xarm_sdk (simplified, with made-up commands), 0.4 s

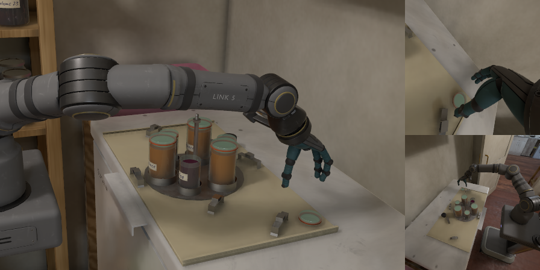R 632 -178 98, -1 1 -100, 99 11 0, 73, tips 13 -3 105, 18 82 105, 3 82 105. Base. Camera 71 -927 562, 38 84 -39, 92 -39 5
arm.set_servo_cartesian([631.5, -177.7, 97.7, -179.7, -0.3, 96.5])
arm.set_gripper_position(766)
arm.move_thumb(12.9, -3.4, 104.5)
arm.move_index(17.6, 81.8, 105.3)
arm.move_middle(3.1, 82.0, 105.4)
base.move(0.0, 0.0, 0.0)

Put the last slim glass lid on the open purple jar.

arm.set_servo_cartesian([645.1, -198.7, 61.0, -180.1, 0.0, 96.4])
arm.set_gripper_position(769)
arm.move_thumb(13.0, -3.3, 104.5)
arm.move_index(17.6, 81.2, 105.3)
arm.move_middle(3.1, 82.2, 105.4)
base.move(0.0, -0.1, 0.0)
